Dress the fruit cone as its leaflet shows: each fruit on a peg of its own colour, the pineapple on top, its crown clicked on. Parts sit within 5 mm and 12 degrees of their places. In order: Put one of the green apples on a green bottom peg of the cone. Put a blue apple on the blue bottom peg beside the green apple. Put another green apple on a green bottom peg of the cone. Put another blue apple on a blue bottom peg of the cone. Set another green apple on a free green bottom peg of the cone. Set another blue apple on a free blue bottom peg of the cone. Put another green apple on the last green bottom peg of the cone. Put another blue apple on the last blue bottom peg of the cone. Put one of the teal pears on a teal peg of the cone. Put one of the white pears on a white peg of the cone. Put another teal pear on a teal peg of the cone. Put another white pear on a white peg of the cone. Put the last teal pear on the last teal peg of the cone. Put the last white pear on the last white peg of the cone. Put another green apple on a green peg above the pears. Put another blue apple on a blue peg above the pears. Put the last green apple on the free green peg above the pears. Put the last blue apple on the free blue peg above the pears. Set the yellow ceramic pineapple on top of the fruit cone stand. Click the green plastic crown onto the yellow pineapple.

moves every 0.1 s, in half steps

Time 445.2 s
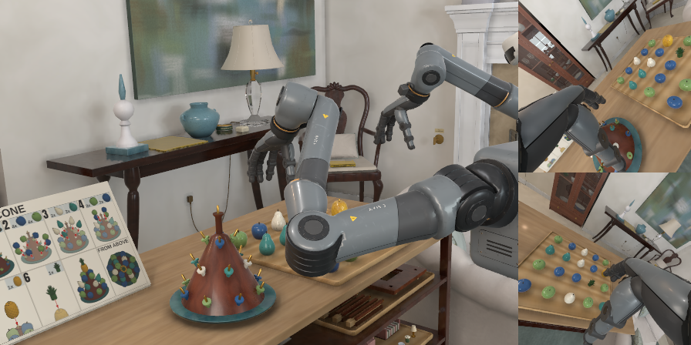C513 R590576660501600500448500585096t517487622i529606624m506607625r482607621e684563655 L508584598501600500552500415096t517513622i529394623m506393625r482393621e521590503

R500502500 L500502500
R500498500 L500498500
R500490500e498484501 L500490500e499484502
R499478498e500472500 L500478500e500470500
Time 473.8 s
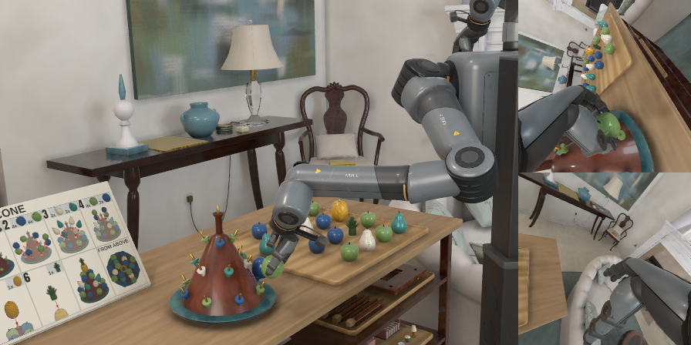C513 R655533725501600500496500600096t517487622i529606623m506607625r482607621e735520675 L505631584455588514470500405043t516485623i526426625m506425625r486457556e599570536

hold
Lt503483498
hold
L498504501
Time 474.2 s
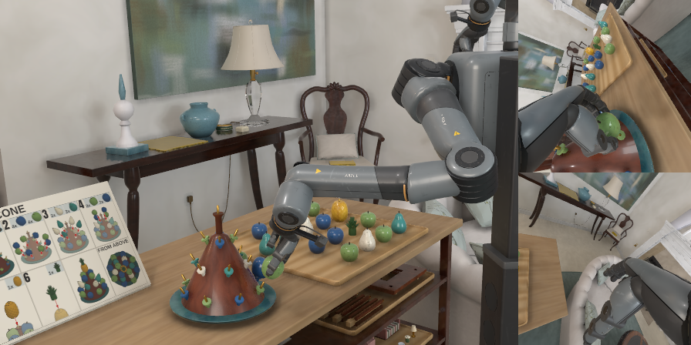C513 R655533724501600500496500600096t517487622i529606623m506607625r482607621e735520675 L505631584456589514470500405043t517485624i526426625m506425625r486457556e599570536

L491514504497500495500e485512504
L483524506493498489500e470526512
L481528507494498491500e472522511
L483528506t501484498
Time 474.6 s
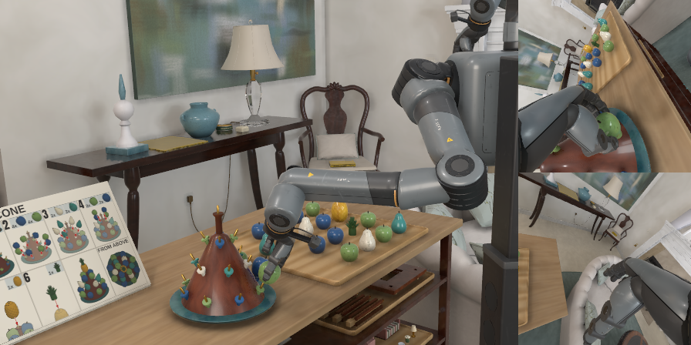C513 R655533725501600500495500600096t517487622i529606623m506607625r482607621e735520675 L503635585460591510471498404043t518485624i526426625m506425625r486457556e595574538

L486526504
L490522503
L494514502
hold
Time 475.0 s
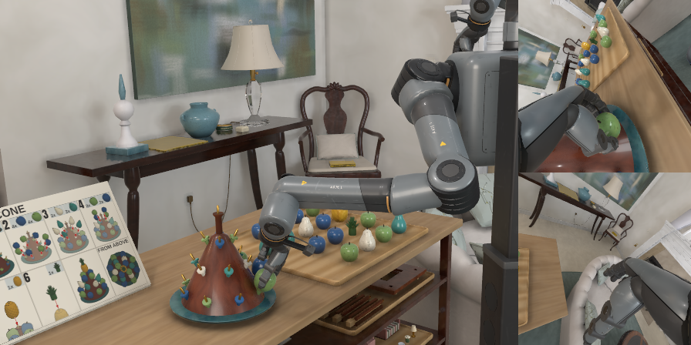C513 R655533724501600500495500600096t517487622i529606623m506607625r482607621e735520675 L500639586460591510471498404043t517485624i526426625m506425625r486457556e592576540

hold
hold
L500502500502498499500t500488499i500506499m500507499
Lt500496500i500502500m500502500
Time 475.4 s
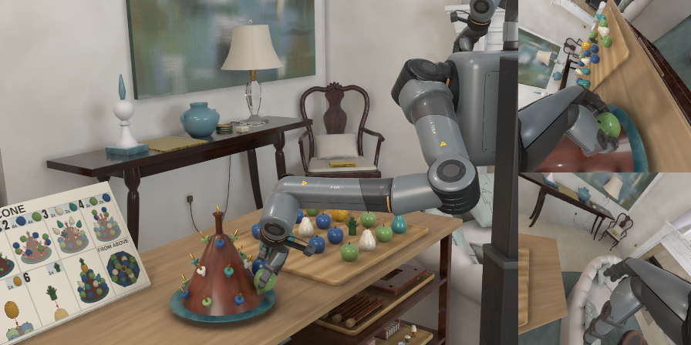C513 R655533725501600500496500600096t517487622i529606623m506607625r482607621e735520675 L500639586460591510472499404043t517485624i526426625m506425625r486457556e592576540

L499502498502498499500t500501500i500499500m500499500
Li500498500m500499500
L500502500502496499500t500501500i500498500m500498500
L502500499t500502500i500498500m500498500
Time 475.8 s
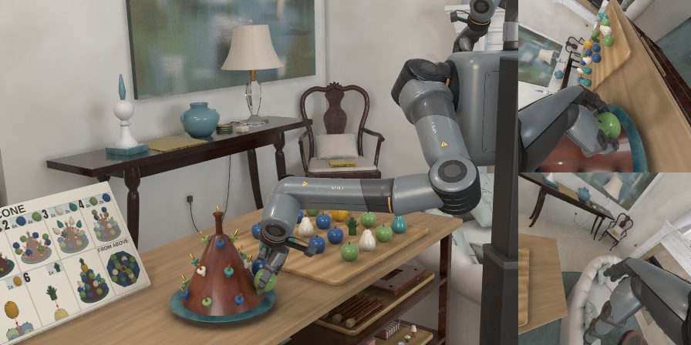C513 R655533725501600500496500600096t517487622i529606623m506607625r482607621e735520675 L500639586461591511474500404047t517487624i526423625m506423625r486457556e593576540

L504494499t500505500i501493500m500494500r500501502
L508486498t500507500i501491500m500492500r500501505
L514478496498504501500t500504500r500501505
L516468498496506499500r500501505e514496498
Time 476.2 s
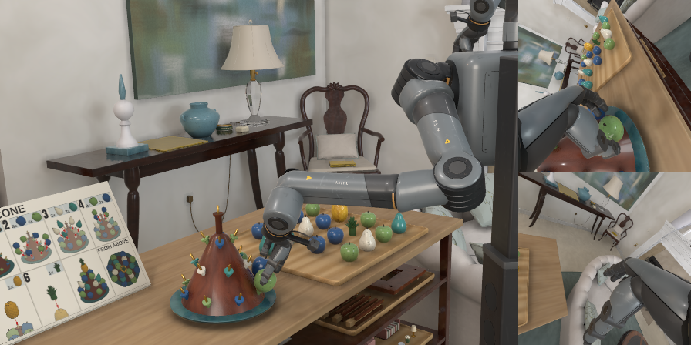C513 R655533725501600500496500600096t517487622i529606623m506607625r482607621e735520675 L503635585460591510472499404061t517493624i527415625m506415625r487458561e595575539

L516444504497504497500r500501505e514504505
L515428517498500492500r500501505e509502502
L521454548497498488500e498502501
L529492581497498488500e491512506
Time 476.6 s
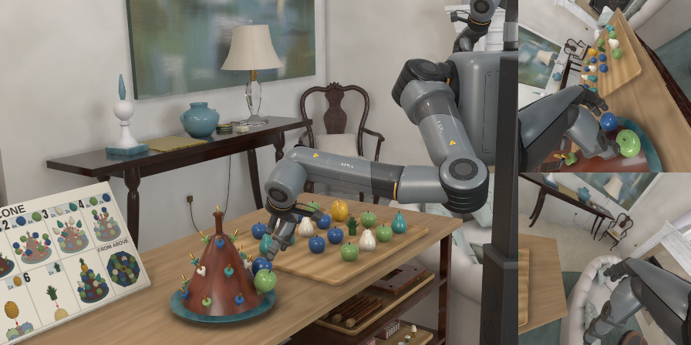C513 R655533724501600500495500600096t517487622i529606623m506607625r482607621e735520675 L506624590465593508472498404062t517493624i527414625m506414625r487459566e596576540

L532512599499498488500
L532514599499498488500
L532514599497498488500
L534514599497498490500
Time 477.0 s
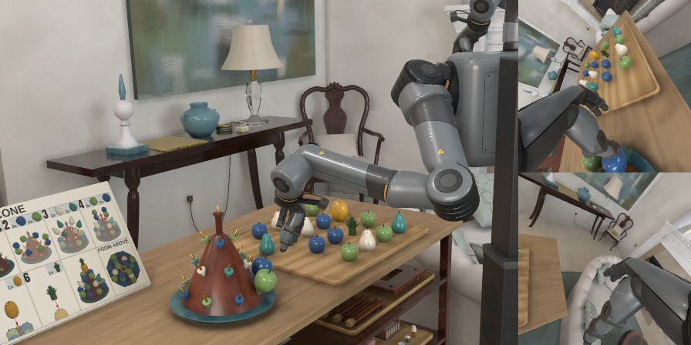C513 R655533725501600500496500600096t517487622i529606623m506607625r482607621e735520675 L515627614475597505473498404062t517493624i527414625m506414625r487459567e593581543

L533514597499498490500
L533514597499498488500e472536534
L534514599499498488500e464536538
L532514599497498490500e445516520
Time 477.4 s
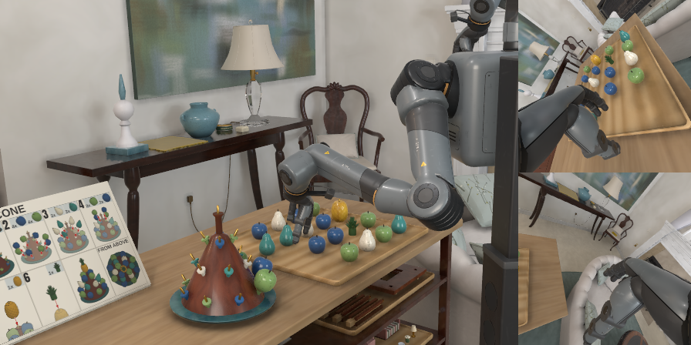C513 R655533725501600500495500600096t517487622i529606623m506607625r482607621e735520675 L523630636483598504475499403062t517493624i527414625m506414625r487459567e586588550

L533516597497498488500e426500509
L533516595499498488500e432510526
L533514597499498488500e441522544
L533514597499498490500e451528556
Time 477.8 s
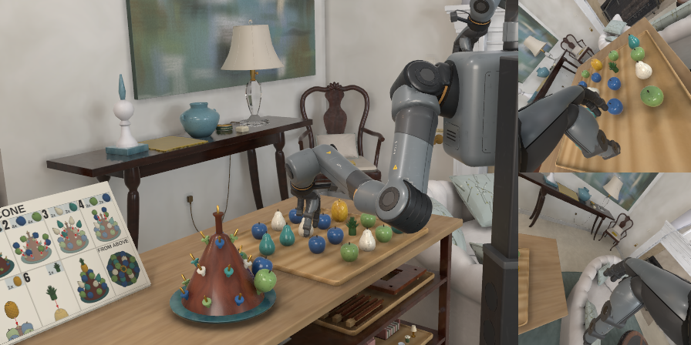C513 R655533724501600500495500600096t517487622i529606623m506607625r482607621e735520675 L531633657492600501476499403062t517493624i527414625m506414625r487459567e572591557

L533518595499498490500
L530522589499498490500
L520528559497498490500
L509534527
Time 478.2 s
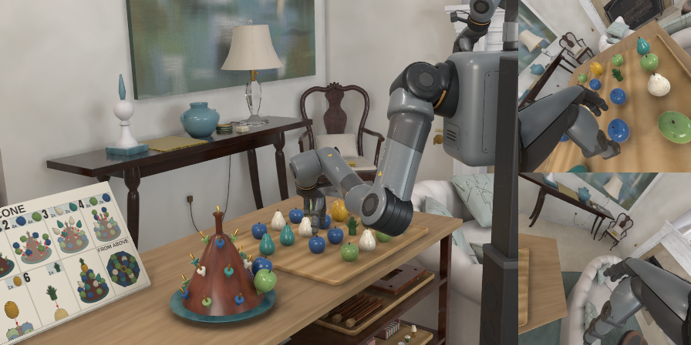C513 R655533725501600500496500600096t517487622i529606623m506607625r482607621e735520675 L537638673499600499478498403062t517493624i527414625m506414625r487459567e566598570

L502526508501500498500
L501512502501500498500
hold
L500504500
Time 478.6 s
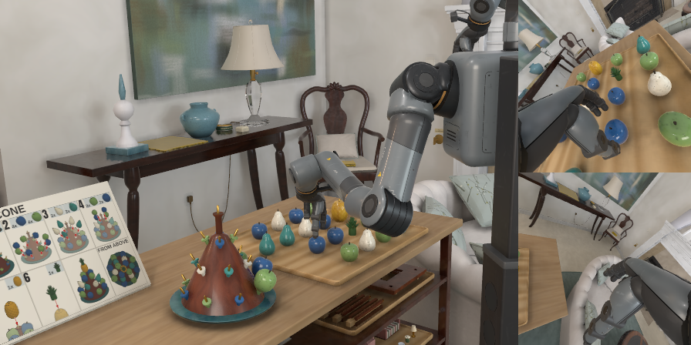C513 R655533724501600500496500600096t517487622i529606623m506607625r482607621e735520675 L537640673500600499478499403062t517493624i527414625m506414625r487459567e566598572

hold
hold
L499526498t500498500i500502500m500503500
L498548499t500496500i500504500m500505500
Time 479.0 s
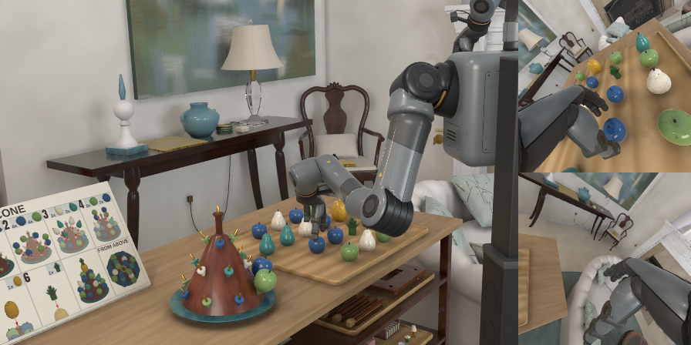C513 R655533724501600500495500600096t517487622i529606623m506607625r482607621e735520675 L537644673500600499478499403060t517492624i527415625m506416625r487459567e567599572

L498550499m500505500
L500540500t500496500i500504500m500506500
L500524500t500496500i500504500m500506500
Lt500496500i500505500m500506500
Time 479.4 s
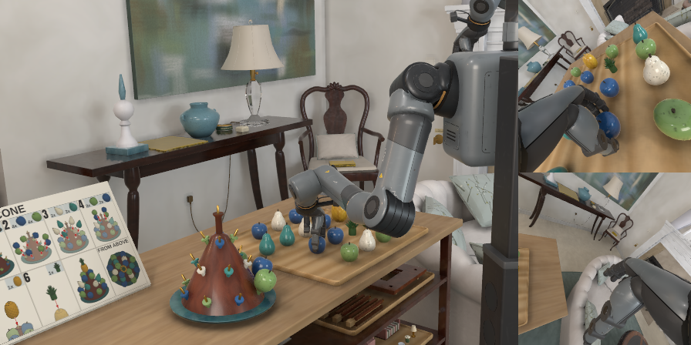C513 R655533725501600500495500600096t517487622i529606623m506607625r482607621e735520675 L537651673500600499478499403049t517487624i527420625m506423625r487459567e568599572

Lt500496500i500505500m500506500
Lt500501500i499506500m500501500
Li499506500m500500499
Lt500499500i500501500m500502499
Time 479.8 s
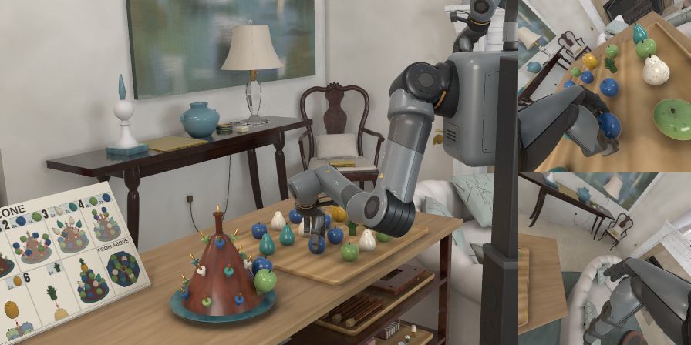C513 R655533725501600500495500600096t517487622i529606623m506607625r482607621e735520675 L537651673500600499478499403046t517489624i526426625m506425625r487459567e568599572

Lt500491499i500502499m500505499r500500499
Lt501484498i500505499m500508498r500500497
L500496500t501482498i499507499m500509498
L500472500r500500497
L499448496502500501500t501483497i499509498m500510497r500500497e496496493
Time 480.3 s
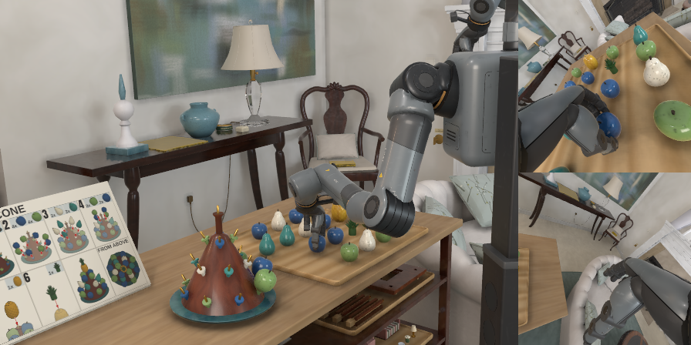C513 R655533725501600500496500600096t517487622i529606623m506607625r482607621e735520675 L537648673500600499478499403043t517486624i526426625m506426625r487459563e567599572

L492432477505504505500r500500497e499486473
L484432453508506506500r500500497e501474454
L473448427508508506500e507464438
L465470406507508504500t502482498i499507499m500509498r500499497e517460429
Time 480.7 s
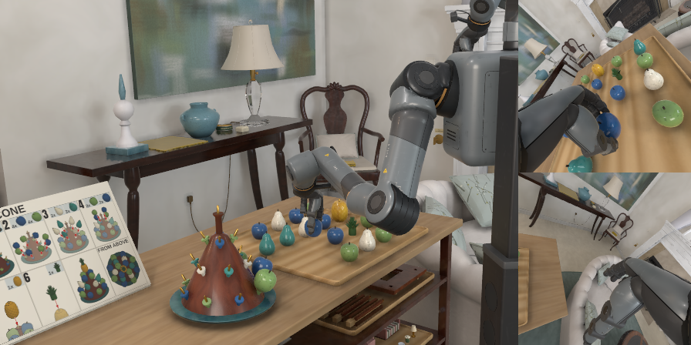C513 R655533725501600500496500600096t517487622i529606623m506607625r482607621e735520675 L533634664496600504474503403043t516486623i526427624m506427624r487459560e568594563

L459478399507508504500
L459480399508508506500
L460480401508506506500i499508499r500499498
L462480400508506506500
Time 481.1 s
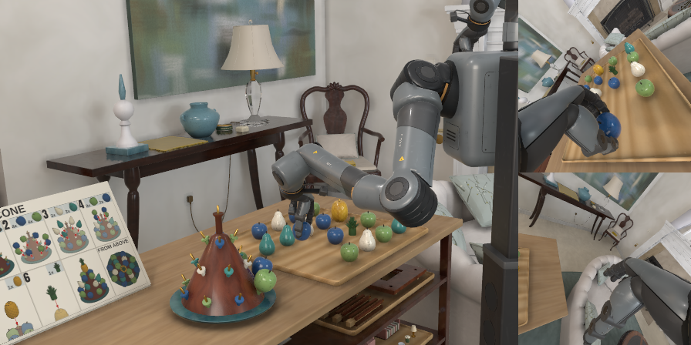C513 R655533725501600500495500600096t517487622i529606623m506607625r482607621e735520675 L523629642492599511469508405043t517486624i526426625m506427625r487458557e574584548

L462478400508508506500
L459480399507508504500
L457480400507506504500
L459480399506506507500
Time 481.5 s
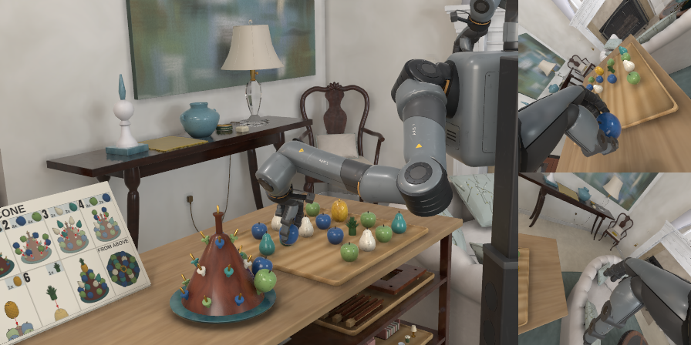C513 R655533724501600500495500600096t517487622i529606623m506607625r482607621e735520675 L514623620488598518463513408043t517486624i526426625m506427625r486458556e579576541

L459480399506508507500
L460480401508508506500
L460480401508506506500e498488492
L459480399506506507500e493506506
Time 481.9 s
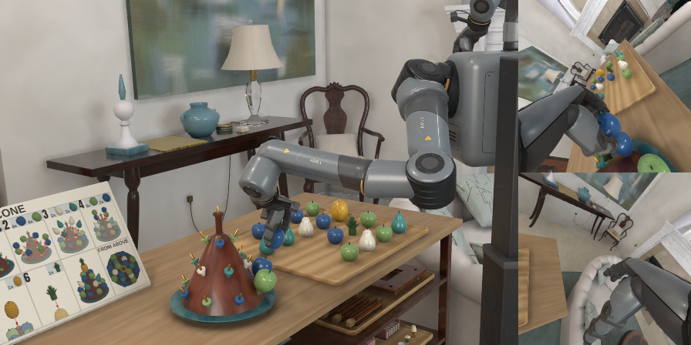C513 R655533725501600500495500600096t517487622i529606623m506607625r482607621e735520675 L506619601485596524458516411043t517486624i526426625m506427625r486458556e580573538

L459480399506508507500e484508508
L457482400508508506500e474510511
L458494401508508506500e463504508
L459514405508508506500
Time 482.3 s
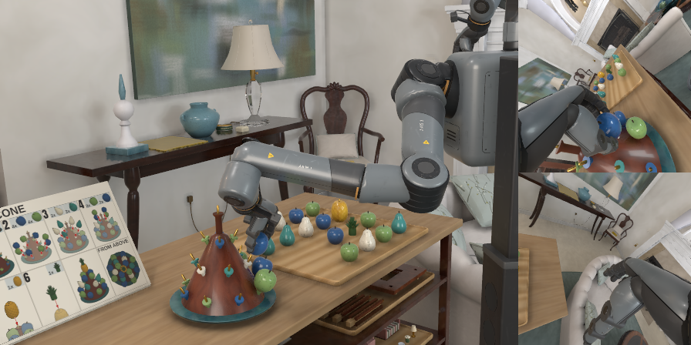C513 R655533725501600500495500600096t517487622i529606623m506607625r482607621e735520675 L496614579481593531452519414043t517486624i526426625m506427625r486458556e575575540

L464548425508510508500
L472576449508510508500e458500513
L483576475506506507500e468502512
L492558494503504503500
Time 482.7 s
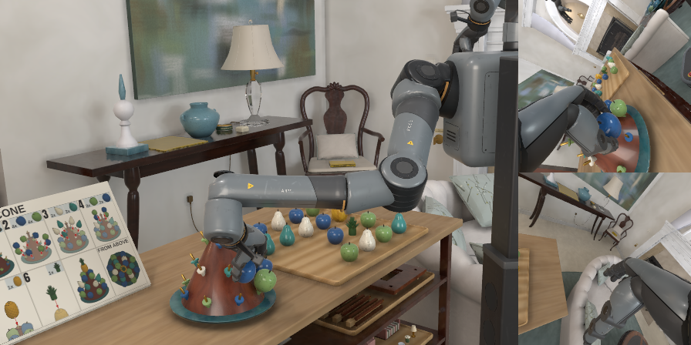C513 R655533724501600500495500600096t517487622i529606623m506607625r482607621e735520675 L489626565479589541445524420042t517486624i526426625m506427625r486458556e566575543

L498534501501502502500
L500516500
hold
hold
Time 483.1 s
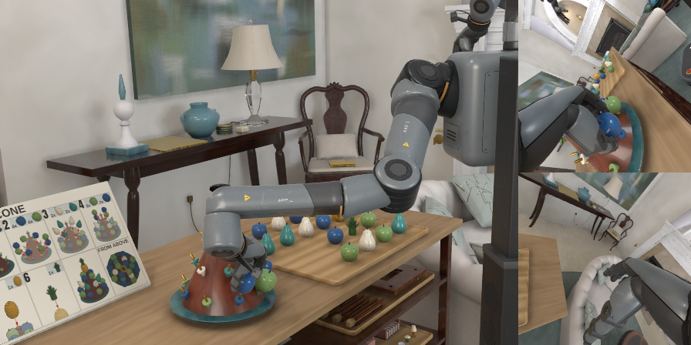C513 R655533725501600500496500600096t517487622i529606623m506607625r482607621e735520675 L489631565478588541444523421042t517486624i526426625m506427625r486458556e565576544

hold
hold
L498516509
L496528518
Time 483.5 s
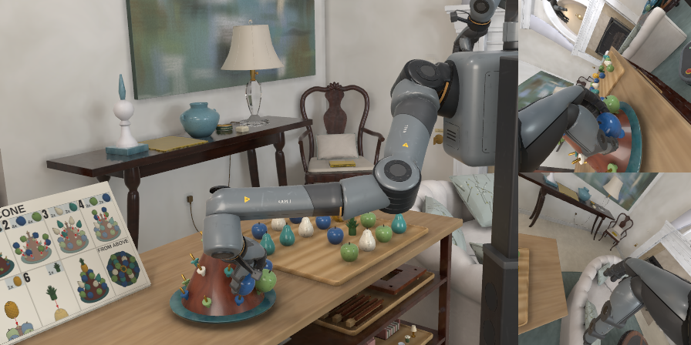C513 R655533724501600500496500600096t517487622i529606623m506607625r482607621e735520675 L489633566479589541444523421042t517486624i526426625m506427625r486458556e565576545

L494530518
L493528514
L493526512
L494522510
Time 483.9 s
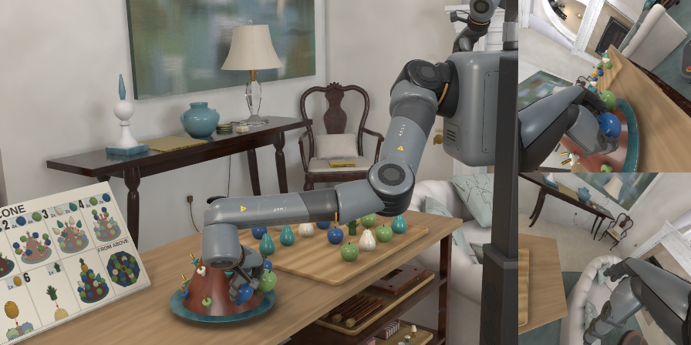C513 R655533725501600500495500600096t517487622i529606623m506607625r482607621e735520675 L487639569479589541444523421042t517486624i526426625m506427625r486458556e563579548

L497514505
hold
L500502500
hold
Lt501487499i500506499m500507498
L500502500500498500500t500496500i500502500m500503500
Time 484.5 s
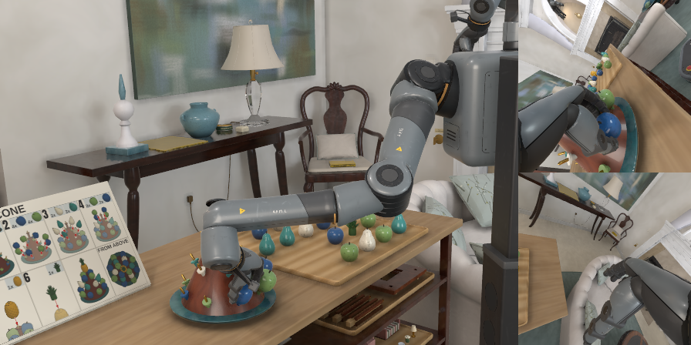C513 R655533725501600500496500600096t517487622i529606623m506607625r482607621e735520675 L487640570479589541444523421043t517486624i526426625m506427625r486458556e562579548

Lt500501500i500499500m500499500
L499502498500498500500t500501500i500498500
L499502498501496498500t500501500i500498500m500498500
Lt500502500i500498500m500498500
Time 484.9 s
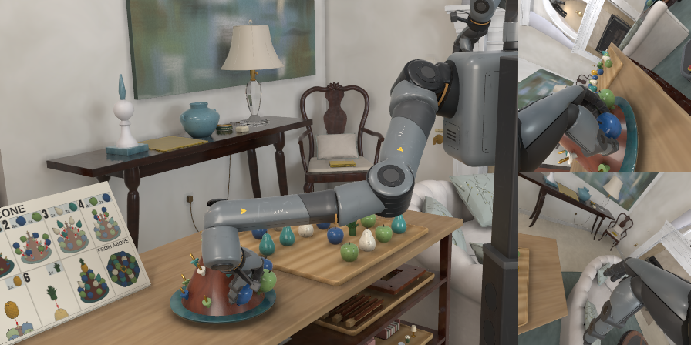C513 R655533725501600500495500600096t517487622i529606623m506607625r482607621e735520675 L487639569478589541446524419047t517488624i526424625m506425625r486458556e563579548

L502500499t500505500i501493500m500493500r500501502
L503492497t500507500i501490500m500489500r500501505
L504486493t500504500r500501505
L507478488499502502500t500501500m500496500r500501506
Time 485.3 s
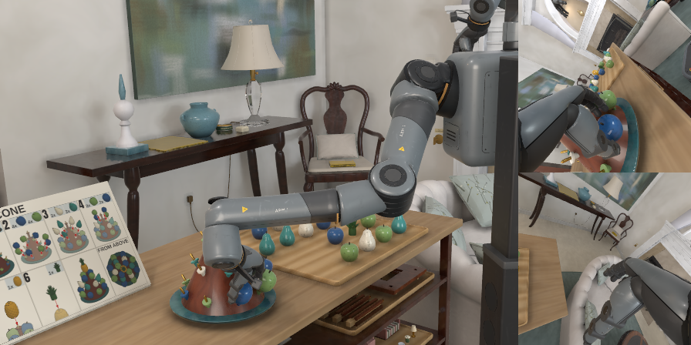C513 R655533725501600500496500600096t517487622i529606623m506607625r482607621e735520675 L488638569478589541446524419062t516494624i527415625m506415625r487459560e564579547

L509466485499504502500t500499500r500501505
L507438488496504499500r500501504
L507414494493502498500r500500503
L520418520490500494500
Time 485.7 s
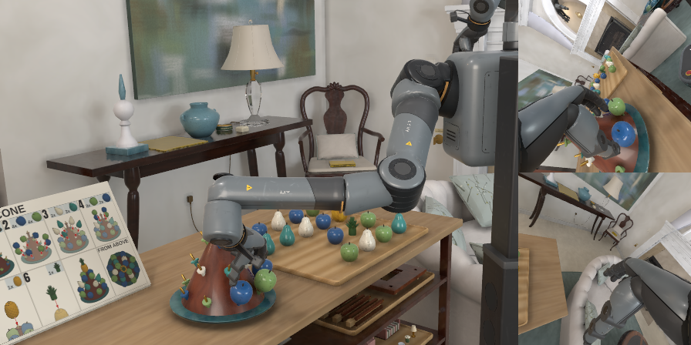C513 R655533724501600500495500600096t517487622i529606623m506607625r482607621e735520675 L489624566479590538445521420062t517493624i527414625m506414625r487460566e567575543

L535440547490498492500
L549476570490498492500e550498485
L558506580492498494500e552508493
L561518585492498494500
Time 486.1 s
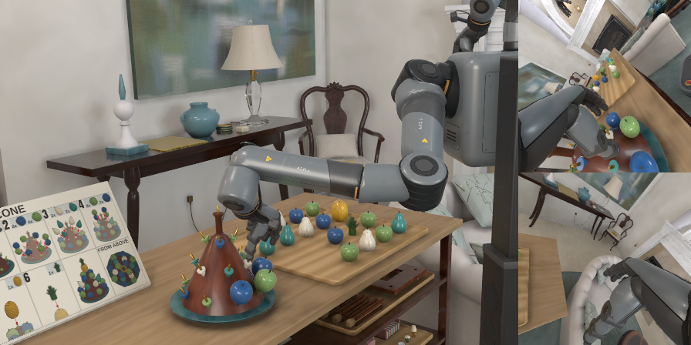C513 R655533725501600500496500600096t517487622i529606623m506607625r482607621e735520675 L499617579483594530447517417062t517493624i527414625m506414625r487460567e577574539

L563522585492498494500
L563522585492498494500
L561520585492498494500
L561520585492500494500
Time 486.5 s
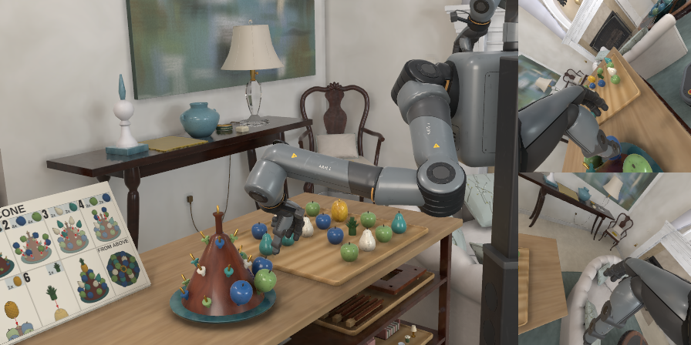C513 R655533724501600500496500600096t517487622i529606623m506607625r482607621e735520675 L512621595486596524449514415062t517493624i527414625m506414625r487460567e587578541

L561522585492500494500
L561522585492498494500
L563520585493498496500
L563520585493498496500
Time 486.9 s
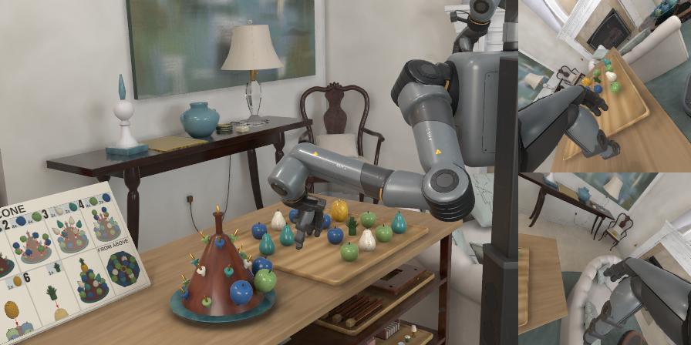C513 R655533725501600500496500600096t517487622i529606623m506607625r482607621e735520675 L527626616490598516450509414062t517493624i527414625m506414625r487460567e591581543

L563520585490498494500
L561520583490498494500e498526525
L561520583492500494500e493526527
L561520585492500494500e468510511
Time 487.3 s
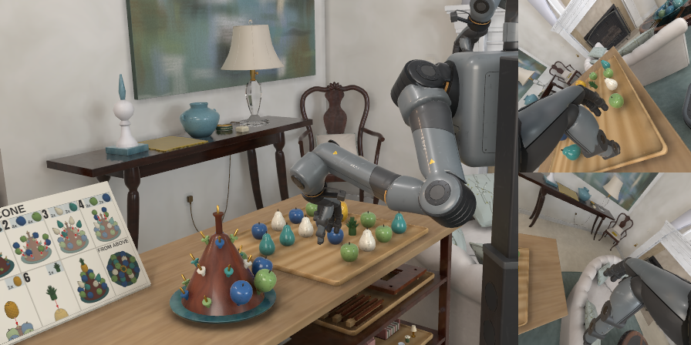C513 R655533725501600500495500600096t517487622i529606623m506607625r482607621e735520675 L540630632494599510452506413062t517493624i527414625m506414625r487460567e591587549

L561522585492498494500e437496498
L563524583492498494500e424498501
L557528576492498494500e442516523
L538534550493498496500
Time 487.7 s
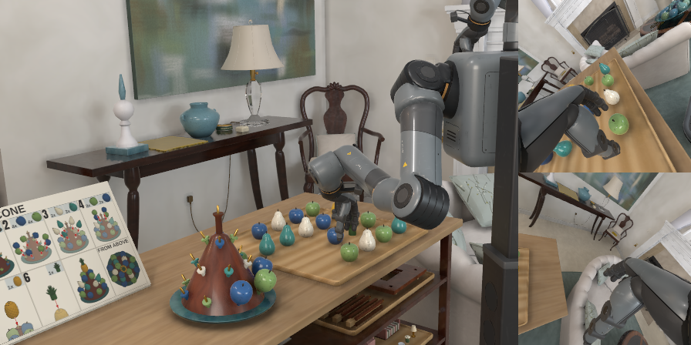C513 R655533724501600500496500600096t517487622i529606623m506607625r482607621e735520675 L555635652499600502453501412062t517493624i527414625m506414625r487460567e578588551

L519538524495500497500
L506528509
L501514502500500500500
hold
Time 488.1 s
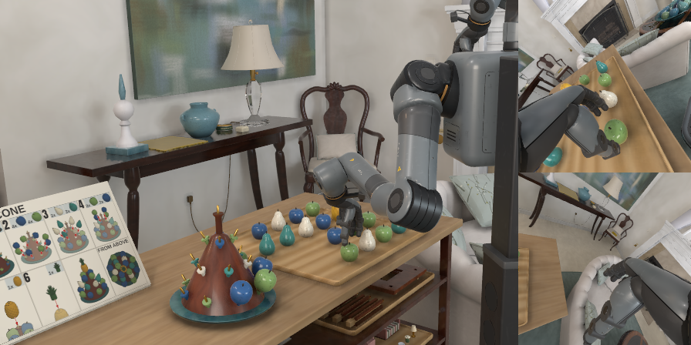C513 R655533725501600500496500600096t517487622i529606623m506607625r482607621e735520675 L558641655500600499453499412062t517493624i527414625m506414625r487460567e577591555

hold
hold
L499526502t500499500i500501500m500503500
L497548503502498499500t500497500i500503500m500505500
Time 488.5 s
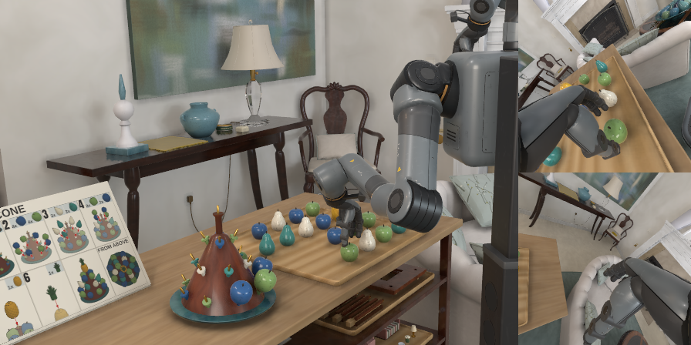C513 R655533725501600500495500600096t517487622i529606623m506607625r482607621e735520675 L558641655500600499453499412062t517493624i527414625m506414625r487460567e577591555

L496550501m500506500
L498540499500500500500t500497500i500504500m500506500
L500524500t500497500i500504500m500506500
Lt500497500i500504500m500506500
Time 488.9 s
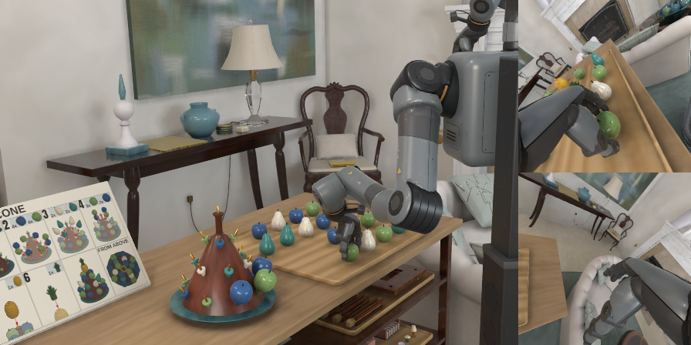C513 R655533725501600500495500600096t517487622i529606623m506607625r482607621e735520675 L558651656500600500453500411052t517489624i527418625m506422625r487460567e578592556

Lt500496500i500505500m500506500
Lt500496500i500505500m500506500
Lt500501499i499506499m500501499
Lt500501500i499506500
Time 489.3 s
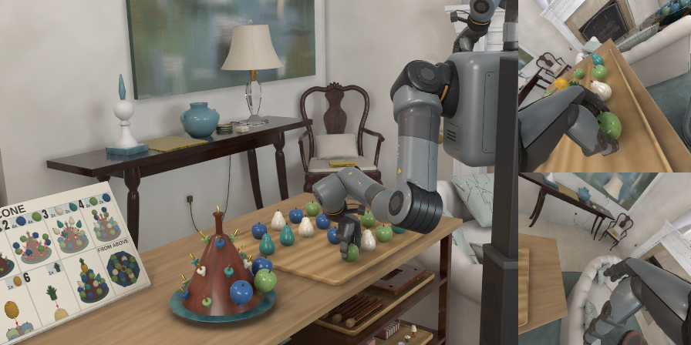C513 R655533725501600500495500600096t517487622i529606623m506607625r482607621e735520675 L558651656500600500453500411046t517488624i526425625m506426626r487460567e578592556

Li499506500
Lt500494500i500501500m500503499
L499498498t501487499i500502499m500506499r500500498
L496478491500498500500t501481498i500505499m500508498r500500497
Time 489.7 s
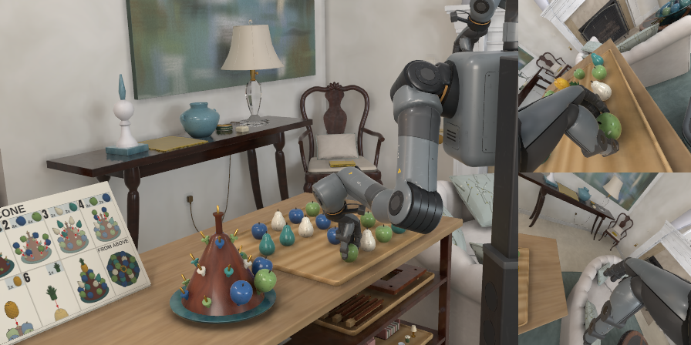C513 R655533725501600500496500600096t517487622i529606623m506607625r482607621e735520675 L558651655500600500454500411044t517488624i526426625m506427624r487460566e578592556

L488458476501494498500i499507499m500508498
L472454449503490495500t501482497i499509498m500510497r500500497
L458460424505486495500r500500497e513444441
L451466414507482494500r500500497e514430434
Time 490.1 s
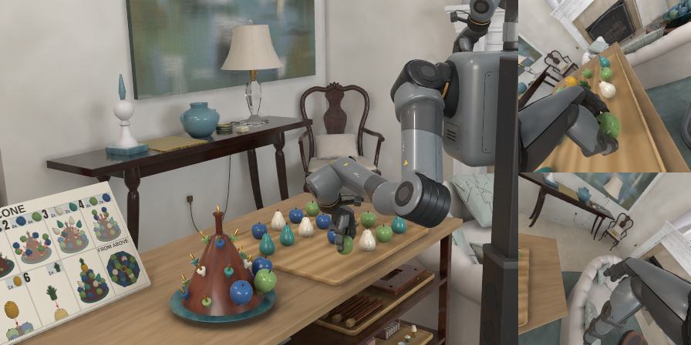C513 R655533725501600500496500600096t517487622i529606623m506607625r482607621e735520675 L552641645503600502460503408042t517487624i526427625m506428624r487460562e580584547

L450468412506482492500r500500497e523436444
L450468412504482493500
L448468412504482493500m500510498r500499497
L446468413505482495500e539472482
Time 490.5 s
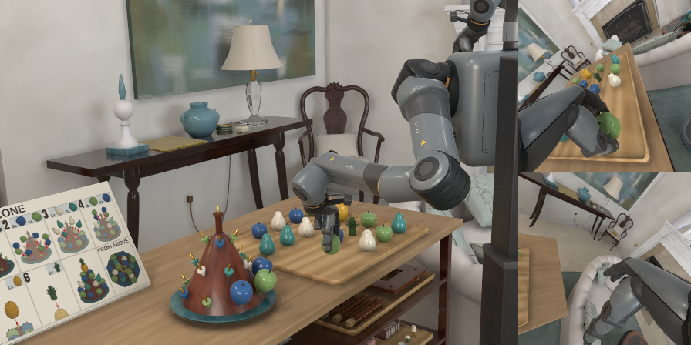C513 R655533725501600500495500600096t517487622i529606623m506607625r482607621e735520675 L540633626507599507474509404042t516487623i526427624m506428624r487459559e586572537

L445468415507482494500e534482489
L443470416506482492500r500499499
L440468419504482493500
L434468422504482493500e503510505
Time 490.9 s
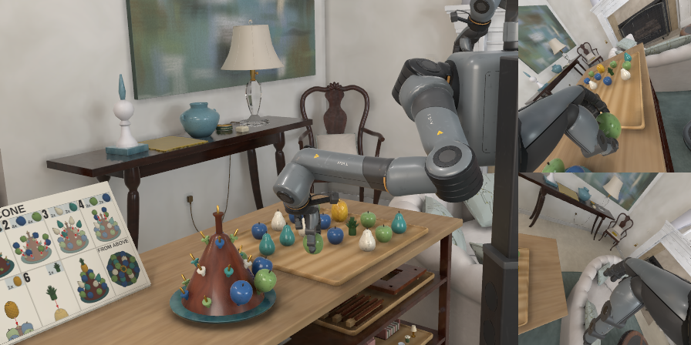C513 R655533724501600500495500600096t517487622i529606623m506607625r482607621e735520675 L527625608510599513488514402042t516487623i526427624m506428625r487458557e590568535

L431468425504480493500e502542524
L429468427507480494500e488540524
L426468430507482494500e468530521
L423468433504482493500e453514510
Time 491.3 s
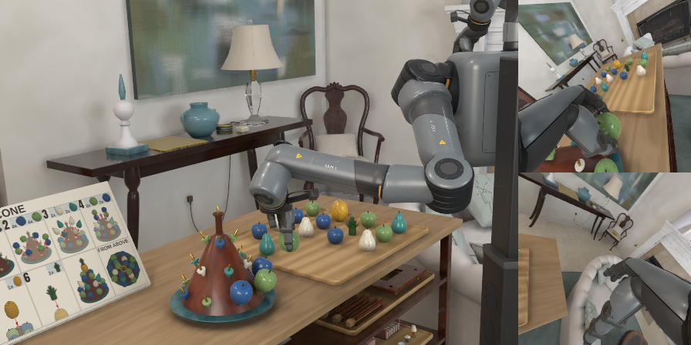C513 R655533725501600500495500600096t517487622i529606623m506607625r482607621e735520675 L512617592513597520504520402042t516487623i526427624m506428625r487458557e588576540

L421468436504482493500
L418466439505482495500e439494504
L415466444505480495500e433500511
L414470446504480493500e430488508
